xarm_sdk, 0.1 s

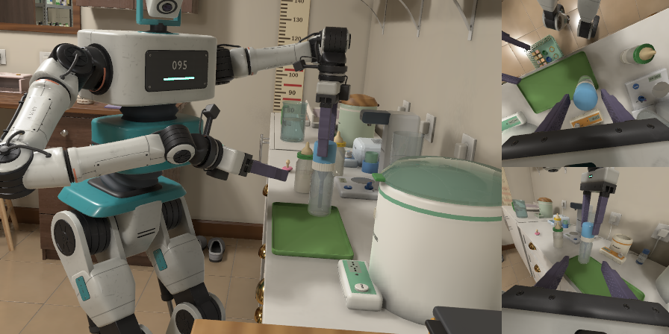R 414 33 140, 17 93 -32, 98 -17 0, 80. L 448 214 174, 1 0 -100, -39 92 0, 76. Base. Camera 1126 -909 453, -61 75 -25, 77 64 6
right.set_servo_cartesian([414.0, 33.0, 140.3, 179.3, -71.2, 80.7])
right.set_gripper_position(532)
left.set_servo_cartesian([447.9, 213.6, 173.9, -179.9, 0.5, -157.3])
left.set_gripper_position(507)
base.move(0.0, 0.0, 0.0)

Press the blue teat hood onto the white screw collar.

right.set_servo_cartesian([414.2, 32.9, 139.6, 179.4, -71.1, 80.6])
left.set_servo_cartesian([447.8, 213.6, 195.2, -179.9, 0.5, -157.3])
